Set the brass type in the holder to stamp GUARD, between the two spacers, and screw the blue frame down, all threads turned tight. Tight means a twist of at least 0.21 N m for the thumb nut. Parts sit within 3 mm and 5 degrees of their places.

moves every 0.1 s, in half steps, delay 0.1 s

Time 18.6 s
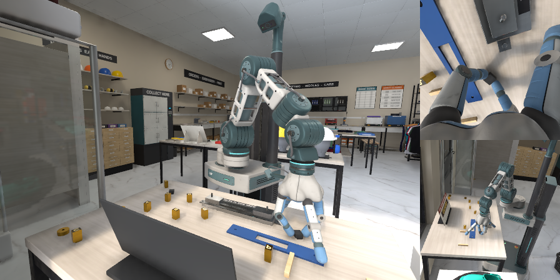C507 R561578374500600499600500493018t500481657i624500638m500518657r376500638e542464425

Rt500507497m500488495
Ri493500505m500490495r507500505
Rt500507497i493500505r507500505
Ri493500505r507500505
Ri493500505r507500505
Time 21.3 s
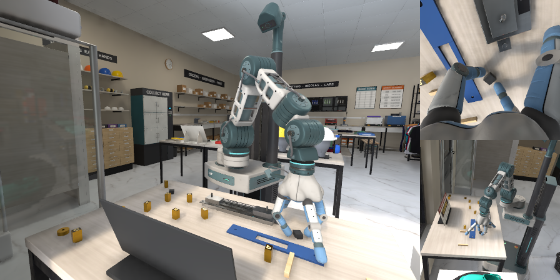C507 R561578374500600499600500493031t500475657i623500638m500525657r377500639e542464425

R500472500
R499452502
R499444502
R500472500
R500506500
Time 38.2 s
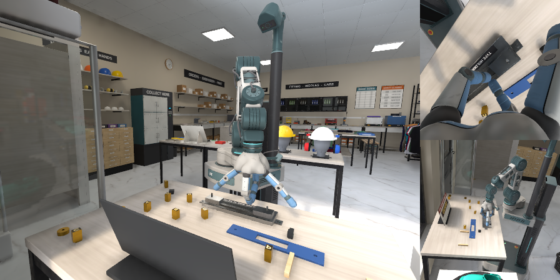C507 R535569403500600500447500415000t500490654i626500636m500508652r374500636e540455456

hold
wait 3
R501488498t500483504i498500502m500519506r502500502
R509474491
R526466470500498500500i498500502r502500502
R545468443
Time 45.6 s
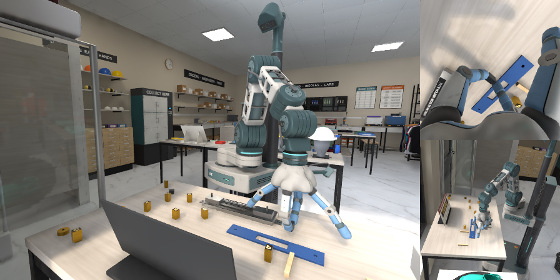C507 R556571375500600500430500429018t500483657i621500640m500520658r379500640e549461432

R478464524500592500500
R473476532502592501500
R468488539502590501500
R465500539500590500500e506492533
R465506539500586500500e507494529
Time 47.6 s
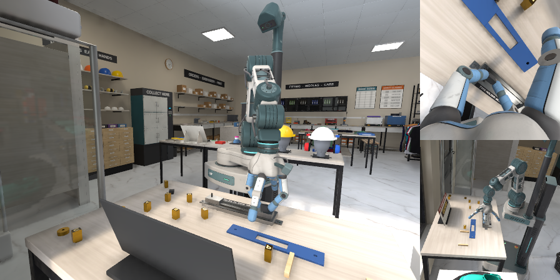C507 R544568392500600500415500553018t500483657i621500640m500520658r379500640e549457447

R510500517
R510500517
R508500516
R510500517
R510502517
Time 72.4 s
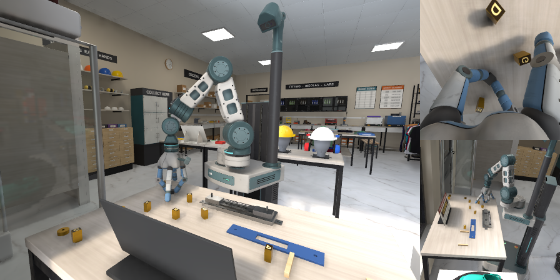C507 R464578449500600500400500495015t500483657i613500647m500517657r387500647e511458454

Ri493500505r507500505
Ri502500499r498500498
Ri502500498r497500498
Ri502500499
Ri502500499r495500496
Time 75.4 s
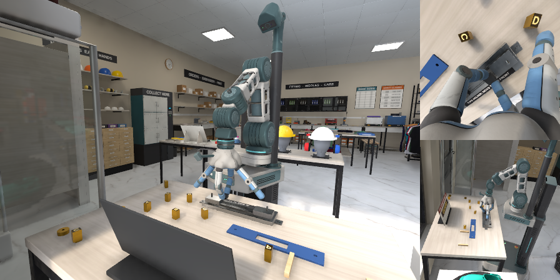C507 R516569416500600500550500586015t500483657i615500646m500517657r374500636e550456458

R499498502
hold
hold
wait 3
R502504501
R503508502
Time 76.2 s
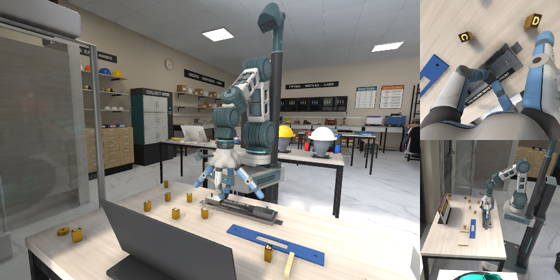C507 R515569416500600500550500587015t500483657i615500646m500517657r374500636e550456458

R504512501
R502514501500502500500
R499514502
R499512502
R497510500
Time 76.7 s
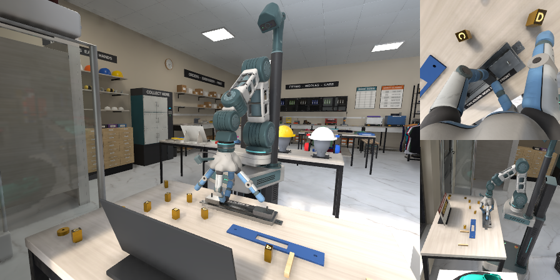C507 R516572416500600500551500586015t500483657i615500646m500517657r374500636e549456456

R497506500
R497504500
R499502502
hold
hold
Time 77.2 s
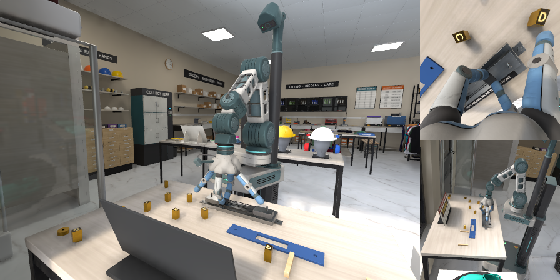C507 R515573416500600500551500586015t500483657i615500646m500517657r374500636e548457455

Rt500503499i501500499m500495498r499500499
Rt500501500i501500500m500499500r499500500
Rt500498500m500502500
Rt500496500m500504500
Rt500493500i502500498m500506499r501500501
Rt500494500i505500496m500506500r502500502
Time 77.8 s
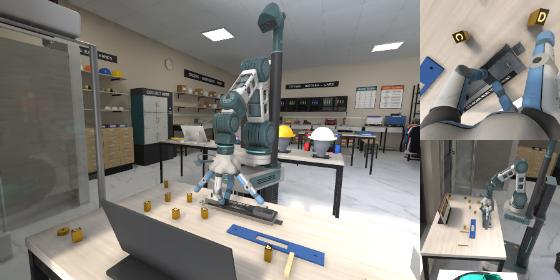C507 R515573416500600500551500586020t500481657i616500645m500520657r373500635e548457455

Ri506500495
Ri506500495r502500502
hold
hold
R497500493
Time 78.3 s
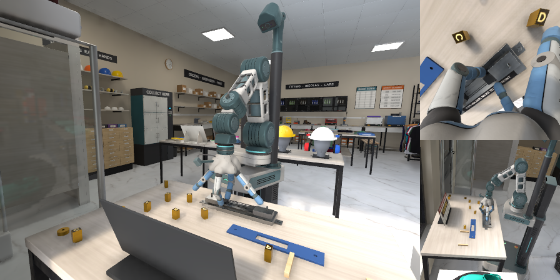C507 R515573416500600500551500586032t500475657i622500640m500525657r375500638e548457455

R495500489i501500499
R492500487
R494500488e501504496
hold
hold
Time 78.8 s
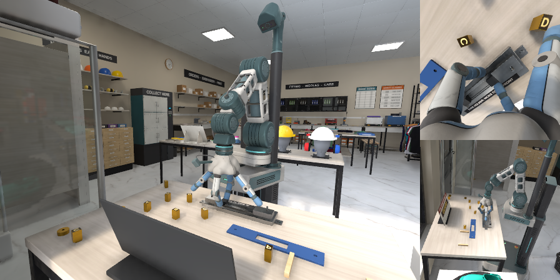C507 R514573414500600500551500586034t500475657i624500638m500528658r376500638e547458453

R502500504m500498500
R504498508m500497500
R505494511
R504492508m500499500
R502494504
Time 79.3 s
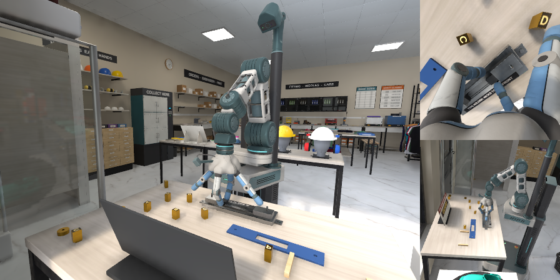C507 R515573415500600500551500586031t500475657i624500638m500525658r376500638e548457455

hold
Rm500501500
hold
hold
R499488502
R496476502
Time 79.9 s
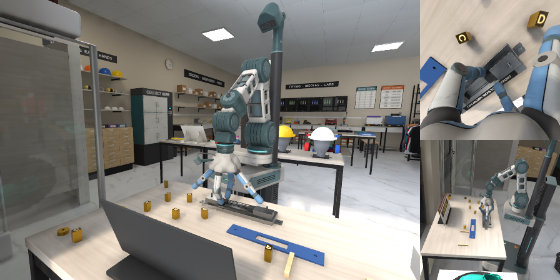C507 R515572415500600500551500586032t500475657i624500638m500526658r376500638e549457456

R478460507500498500500
R455450512500496500500
R422462521500492500500
R397482528500490500500
R385496532501490498500
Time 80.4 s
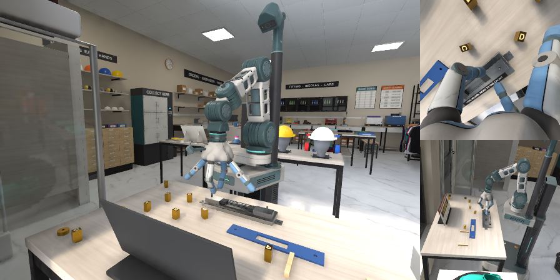C507 R506563418500600500548501588032t500475657i624500638m500526658r376500638e549456459

R382500532500490500500
R382502532502488501500
R386504530502488501500
R401516526499490502500
R423528522499490502500
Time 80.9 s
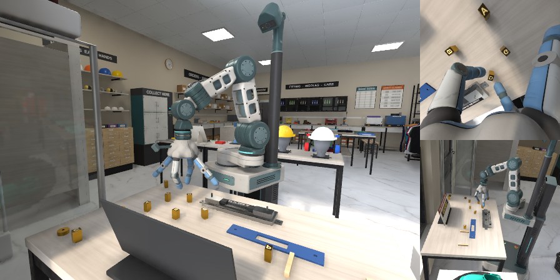C507 R476563426501600500539499592032t500475657i624500638m500526658r376500638e530458452

R452530515500492503500
R474524506500494503500
R490514503e491510496
R499504502500500500500e500506500
Re503502500
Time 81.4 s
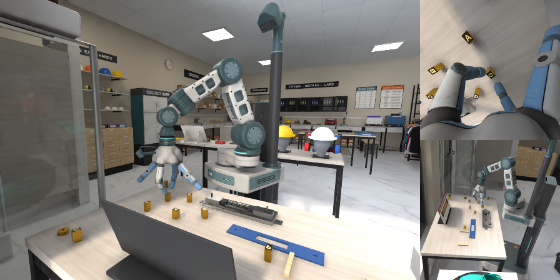C507 R464569429500600500532500595032t500475657i624500638m500526658r376500638e518460449

hold
hold
R500504500
R498512499500502500500
R497520500500504500500
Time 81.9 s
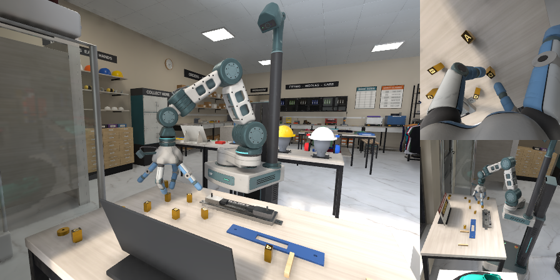C507 R464569429500600500533500594032t500475657i624500638m500526658r376500638e518461449

R497524500500506500500
R499522502500506500500
R500516500
R500508500
hold
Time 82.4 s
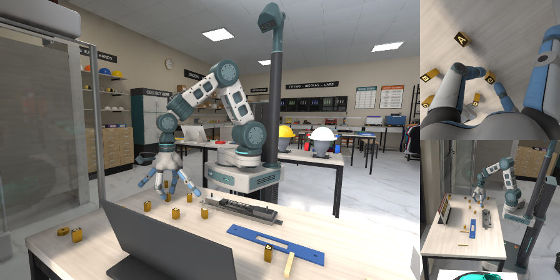C507 R464574429500600500537500593032t500475657i624500638m500526658r376500638e515462448

hold
Rt500505501m500494500
Rt500509501
Rt500505500m500494500
Rt500503499
Rt500504498i499500500m500493497r501500501
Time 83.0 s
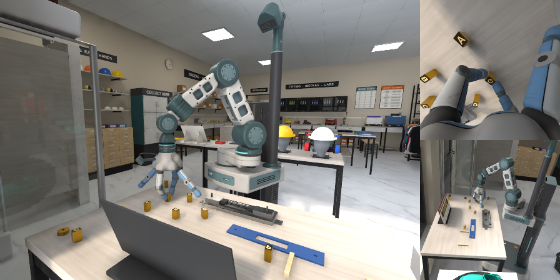C507 R464575429500600500537500593020t500481658i624500638m500520658r376500638e515462448

Rt500507497i497500503m500490495r504500504
Rt500508496i493500506m500487494r507500506
Rm500488494r507500506
Ri493500505r507500505
Ri493500505r507500505
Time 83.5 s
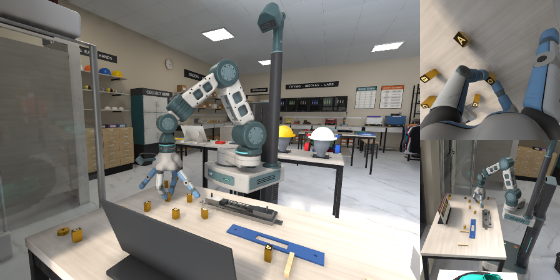C507 R464575429500600500537500593015t500483657i618500643m500518657r382500643e515462448

Ri493500505r507500505
Ri493500505r507500505
Rt500506498i504500497r496500497
Ri504500497r496500497
Rm500489495r497500498
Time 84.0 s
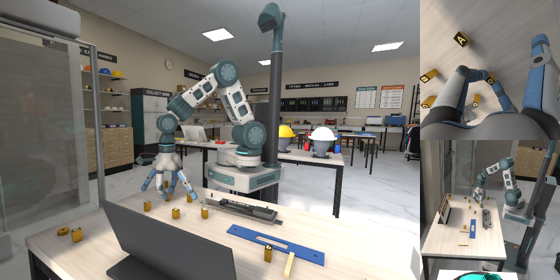C507 R464575429500600500537500593015t500483657i610500649m500517657r390500649e515462448

Rt500507497i504500497r497500497
Ri504500497r497500497
Ri504500497r496500497
Ri503500497r495500496
hold
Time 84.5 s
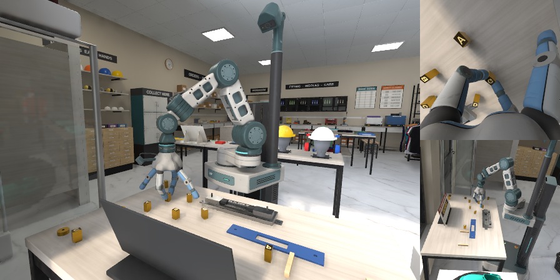C507 R464575429500600500537500593015t500483657i617500644m500518657r384500644e515462448

hold
hold
R500492500i505500496r495500496
R500482500500498500500
R502468501500484500500i505500496r497500497
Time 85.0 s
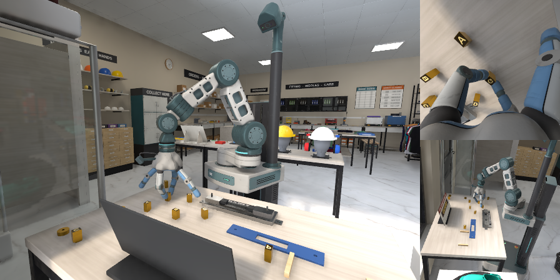C507 R464573429500600500536500593015t500483657i622500639m500518657r376500638e516462448

R506454499500466500500i504500496r498500498
R519444494500436500500
R537446489500412500500r498500498
R555462485500400500500
R564478482500396500500
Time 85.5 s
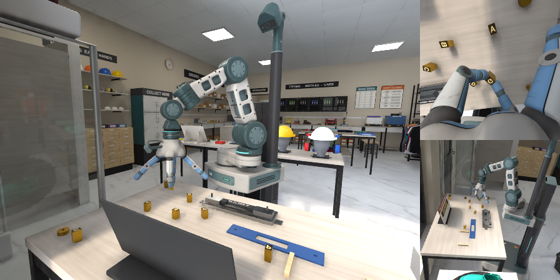C507 R469561428500600500485500599015t500483657i625500636m500518657r374500636e524458451

R571490479503394500500
R574498478503394500500
R574500478501396498500
R571500479500396500500
R571500479500396500500
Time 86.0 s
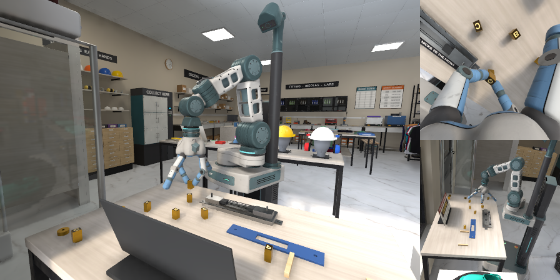C507 R488560422500600500411500545015t500483657i625500637m500518657r374500636e538456454

R574500478501394498500
R574500478501394498500
R572500477500396500500
R571504479500398500500e534504514
R568510479501402498500
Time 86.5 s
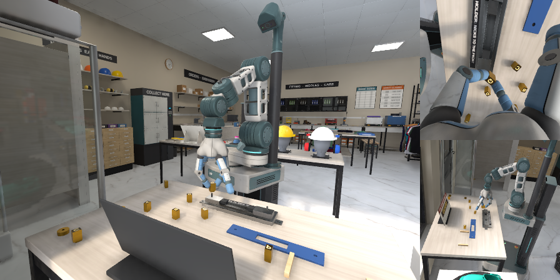C507 R507560417499600500412499453015t500483657i625500637m500518657r374500636e549455459

R560520484501424498500
R545524485500450500500
R529522491500476500500
R517516497498492499500
R506508499
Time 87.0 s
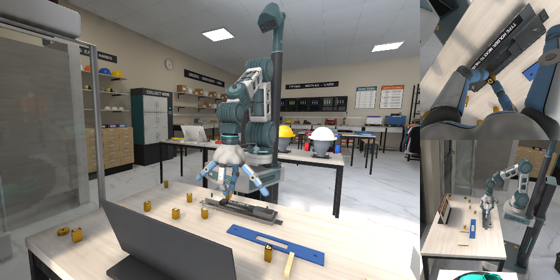C507 R519565413500600500446500416015t500483657i625500637m500518657r374500636e553456460

hold
hold
hold
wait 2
R500504503500504500500
R501508506500508500500
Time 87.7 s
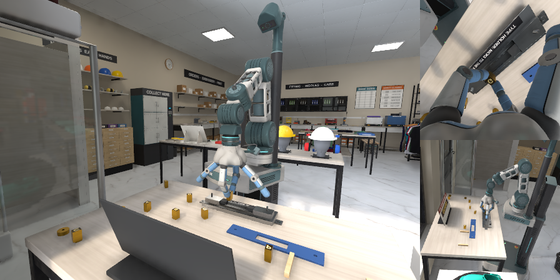C507 R519566413500600500446500416015t500483657i625500637m500518657r374500636e553456459

R501512506
R500512503
R499514502
R499514502
R497512500
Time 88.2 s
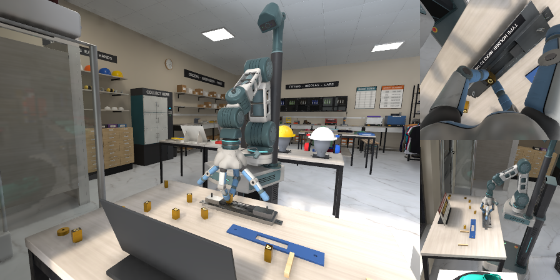C507 R520569414500600500443500418015t500483657i625500637m500518657r374500636e552456458

R499508502
R499506502
R497502500
R496502499
R497502498
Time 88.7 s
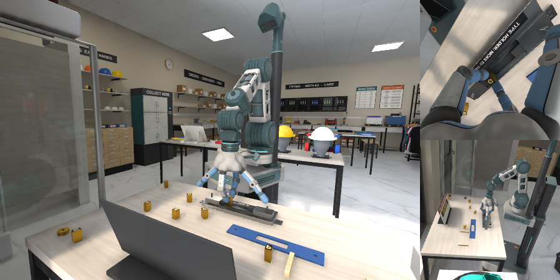C507 R519571414500600500443500418015t500483657i625500637m500518657r374500636e551456457

R495502497
R495502497
R495502497
R497502498
R498500499
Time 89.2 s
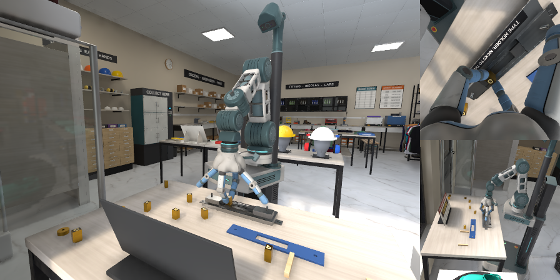C507 R519571414501600500443500418015t500483657i625500637m500518657r374500636e550457456

R499502502
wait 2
Rt500505498i501500499m500492496
Rt500502499i501500500m500497499
Rt500499500i499500500m500501500
Rt500497500i499500501m500503500
Rt500495500m500505500
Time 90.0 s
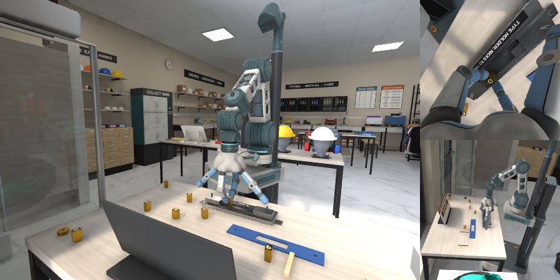C507 R519571414500600500443500418017t500482657i626500636m500518657r374500636e550457456

R502500501t500493500m500507500r501500501
Rm500505500r502500502
Ri499500501
hold
hold
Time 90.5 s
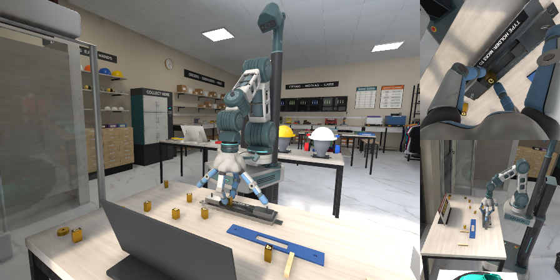C507 R519571414500600500443500418032t500474657i624500637m500525657r375500637e550457456

R500494500
R497488500502498501500
R494478501502486501500
R489470505500468500500
R477466508500442500500
R465470515500422500500
